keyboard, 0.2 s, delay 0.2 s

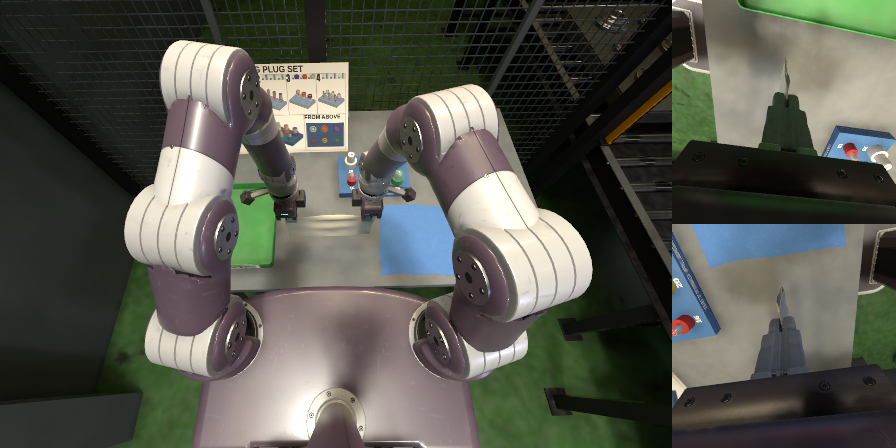R 85 717 388, -1 100 1, 3 1 -100, 3. L -121 716 383, 0 100 1, -2 -1 100, 3. Base. Head 0 63. Camera 896, 0 89 45, 100 0 0

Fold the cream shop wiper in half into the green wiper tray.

B 7 2 2.9
